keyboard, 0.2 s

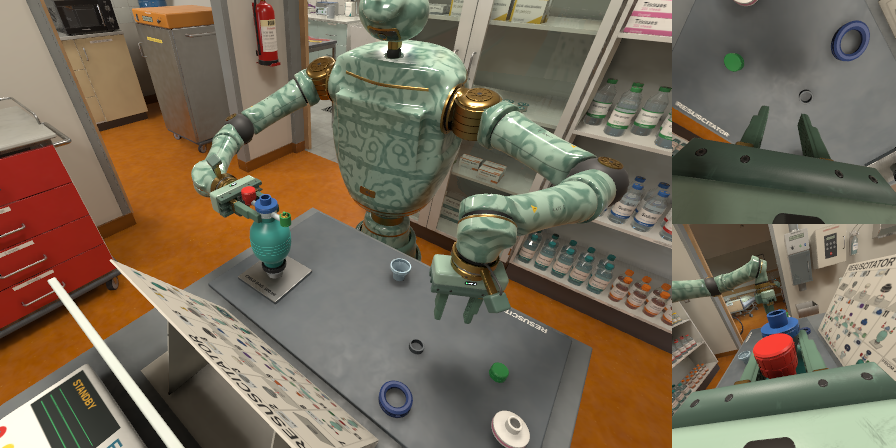R -145 420 591, 76 0 -64, -64 1 -76, 38. L 222 497 388, 0 100 1, -99 0 14, 42. Base. Camera 625, 1 61 79, 100 -2 0

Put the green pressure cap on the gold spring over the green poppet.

R> x5 L> d30 f12 s16 q8
